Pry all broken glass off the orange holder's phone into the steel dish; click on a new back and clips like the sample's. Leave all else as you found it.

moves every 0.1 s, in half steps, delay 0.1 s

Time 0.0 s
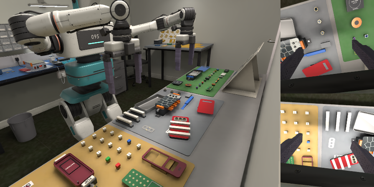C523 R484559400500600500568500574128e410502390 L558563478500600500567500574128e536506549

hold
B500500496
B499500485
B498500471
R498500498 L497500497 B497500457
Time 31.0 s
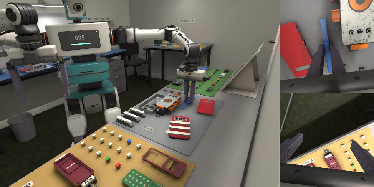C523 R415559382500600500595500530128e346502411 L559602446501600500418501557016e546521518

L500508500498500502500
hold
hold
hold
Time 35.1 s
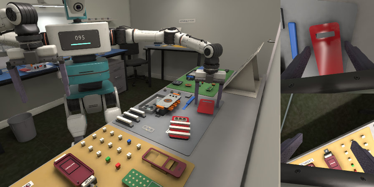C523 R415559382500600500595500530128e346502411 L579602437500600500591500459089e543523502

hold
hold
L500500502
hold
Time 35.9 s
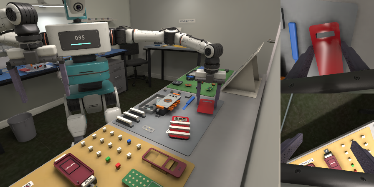C523 R415559382500600500595500530128e346502411 L579601437499600500591501459071e543523502

L494456499500504500500
L484446500500508500500
Re502500500 L456452504500510500500e507476531
L430468508500510500500
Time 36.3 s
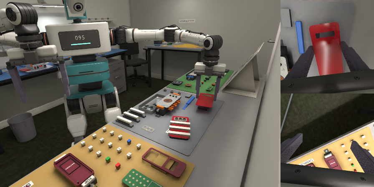C523 R415559382500600500595500530128e346502411 L574590437500600500589500454071e544519506

L412486508500510500500
L401496508500510502500
L397500509500512502500
L398500511500512502500
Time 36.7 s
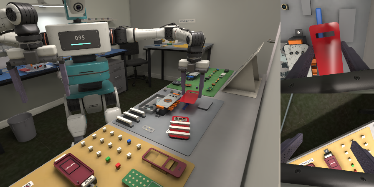C523 R415559382500600500595500530128e346502411 L557588439501600500586499448071e545518513

L404502509500512502500
L412504508500510502500
L435508504500508502500e499496496
L462510502
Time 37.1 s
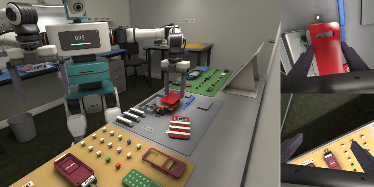C523 R415559382500600500595500530128e346502411 L536589441501600500581499441071e545518515

L482506502
L494504501500500502500
hold
hold
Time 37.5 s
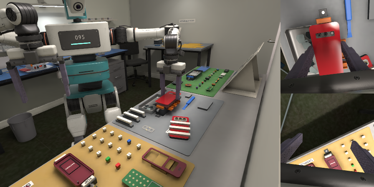C523 R415559382500600500595500530128e346502411 L533590441500600500580500441071e545518515

L500504500500502500500
L502510500
L502514500
L500512500500500500513
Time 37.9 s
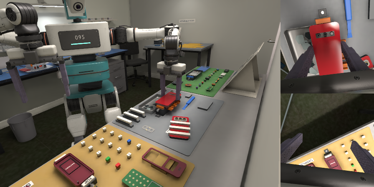C523 R415559382500600500595500530128e346502411 L534592441500600500580500440071e545519515

L500506500
hold
L500500500
hold
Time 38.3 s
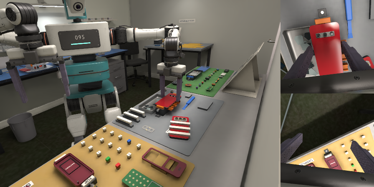C523 R415559382500600500595500530128e346502411 L533593441500600500580500440084e545519515

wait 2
L498496498
L497492495
L492494490
L489498486
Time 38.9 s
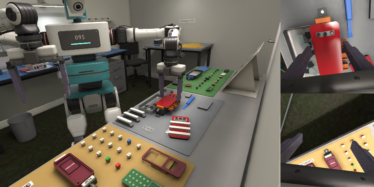C523 R415559382500600500595500530128e346502411 L533592440500600500580500440084e545519514

L493500489
hold
L500500500
L500500500500500500460
